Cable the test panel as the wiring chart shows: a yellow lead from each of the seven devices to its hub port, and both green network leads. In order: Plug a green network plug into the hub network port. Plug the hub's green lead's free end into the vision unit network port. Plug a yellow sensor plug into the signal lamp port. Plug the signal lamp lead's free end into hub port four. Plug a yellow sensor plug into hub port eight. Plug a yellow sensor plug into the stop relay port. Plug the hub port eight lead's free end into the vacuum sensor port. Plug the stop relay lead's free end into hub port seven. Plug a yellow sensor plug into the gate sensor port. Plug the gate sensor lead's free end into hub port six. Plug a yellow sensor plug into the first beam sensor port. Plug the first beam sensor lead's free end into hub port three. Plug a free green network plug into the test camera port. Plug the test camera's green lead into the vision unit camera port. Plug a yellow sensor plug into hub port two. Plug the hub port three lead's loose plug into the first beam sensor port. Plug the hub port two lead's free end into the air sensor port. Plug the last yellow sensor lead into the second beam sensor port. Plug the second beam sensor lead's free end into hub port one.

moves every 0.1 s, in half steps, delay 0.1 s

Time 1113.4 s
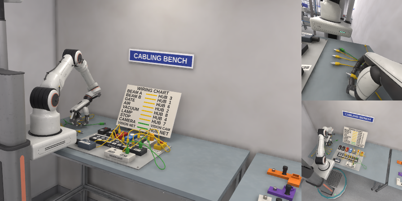C513 R391668735516595475417499444000t525554654i525587655m509564589r486561579l469559572e386547694

R500508498
hold
R500500498
hold
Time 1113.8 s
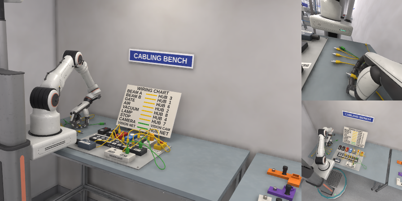C513 R391671735516595475417499444000t525554654i525587655m509564589r486561579l469559572e386548695

hold
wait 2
Rt500501500i500499500
Rt500499500i500501500
Rt500499500
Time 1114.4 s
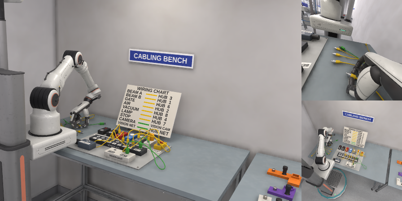C513 R391671735517595475417500444000t525554654i525587655m509564589r486561579l469559572e386548695

Rt500498500i500502500
Rt500498500i500502500
Rt500497500i499503500
Rt500493500m500499505r500498503l501498503
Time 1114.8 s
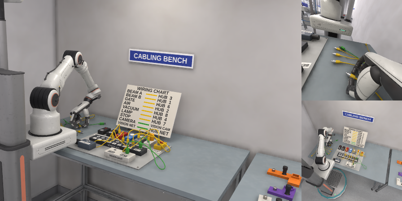C513 R391671735517595475417500444003t525552654i525590655m509564589r486561579l469559572e386548695

Rt500493500i500500501m500499508r500499505l501497504
Rt500494501m500499508r500496506l501497508
Rm500500509r500498508l500499505
Rm500499508r500500506l500499503
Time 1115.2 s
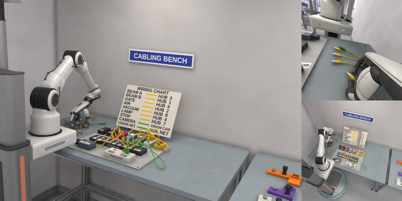C513 R391671735517595475417500444011t524545654i525591656m509562597r486559584l469556577e386548695

Rt500499500m500500506r500500506l501500502
R501498496r500500503l501500502
Rr500500503l501500502
Rr500500502l500500503
